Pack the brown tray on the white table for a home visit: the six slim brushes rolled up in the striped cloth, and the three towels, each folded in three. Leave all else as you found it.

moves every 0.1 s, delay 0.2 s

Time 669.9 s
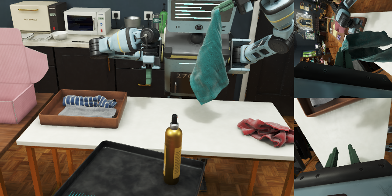C525 R506630566498599483511517598030e443601611 L569544549412547510546588494003e655578574

hold
hold
hold
hold
hold
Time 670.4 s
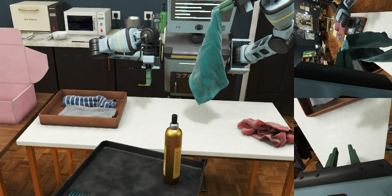C525 R506630566498599483511517598030e443601611 L569544549412547510546588494003e655578574

hold
hold
hold
hold
hold
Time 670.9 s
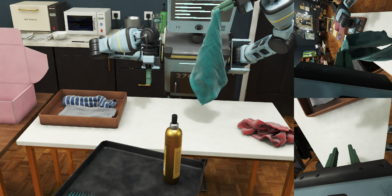C525 R506630566498599483511517598030e443601611 L569544549412547510546588494003e655578574

hold
hold
hold
hold
hold
